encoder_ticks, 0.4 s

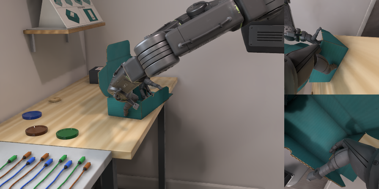R joints 79 26 -113 70 94 -65 47, 501 -147 813, -67 3 -74, 74 -4 -67, 75, tips 39 -23 95, 18 64 105, 8 66 101, -8 63 105, -23 57 91. L joints 61 34 -96 76 129 -26 -105, 538 52 801, 39 -24 -89, 19 97 -18, 3, tips 12 -29 103, 21 -45 106, 1 -45 104, -11 -45 102, -24 -46 92. Torso joints 755. Base. Camera 20 1153 1221, 37 -89 -28, -93 -37 -3
2949,2349,764,2847,3118,1313,2584,75,39,-23,95,18,64,105,8,66,101,-8,63,105,-23,57,91,2747,2434,956,2909,3520,1752,848,3,12,-29,103,21,-45,106,1,-45,104,-11,-45,102,-24,-46,92,755,0,0,2048

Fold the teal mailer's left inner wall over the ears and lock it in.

2946,2346,767,2836,3127,1309,2573,75,39,-24,94,18,64,106,9,65,101,-8,63,105,-23,57,91,2716,2423,982,2879,3531,1739,804,9,12,-26,104,18,-48,106,1,-48,105,-11,-48,102,-24,-50,92,754,0,0,2048
